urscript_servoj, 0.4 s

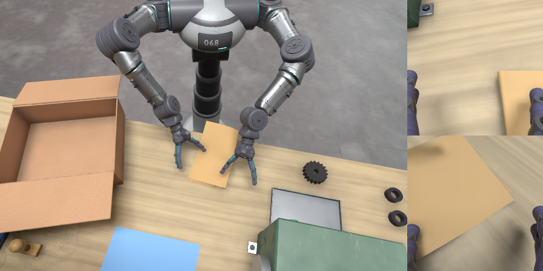R joints 116 24 28 104 -1 22 31, 448 -103 25, 67 37 -64, 57 -81 13, 83, tips 0 -50 96, 8 49 97, -8 49 97. L joints 98 13 59 69 60 29 -35, 531 28 51, 71 -27 -65, -46 -88 -13, 83, tips 0 50 97, 8 -50 97, -8 -50 97. Torso joints 343. Camera 794 -112 743, -51 6 -86, 9 100 2
servoj([2.0305, 0.4242, 0.4867, 1.8127, -0.0172, 0.3778, 0.5477]) # right
rq_move(0) # right
set_thumb([0.000, -0.050, 0.096]) # right
set_index([0.008, 0.049, 0.097]) # right
set_middle([-0.008, 0.049, 0.097]) # right
servoj([1.7093, 0.2307, 1.0299, 1.2124, 1.0422, 0.5143, -0.6126]) # left
rq_move(0) # left
set_thumb([0.000, 0.050, 0.097]) # left
set_index([0.008, -0.050, 0.097]) # left
set_middle([-0.008, -0.050, 0.097]) # left
set_torso([0.343])

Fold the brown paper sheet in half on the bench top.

set_thumb([0.000, -0.050, 0.095]) # right
servoj([1.7662, 0.5120, 1.0508, 1.7498, 0.6794, 0.7143, -0.2951]) # left
set_thumb([0.000, 0.050, 0.096]) # left
set_index([0.008, -0.049, 0.097]) # left
set_middle([-0.008, -0.049, 0.097]) # left
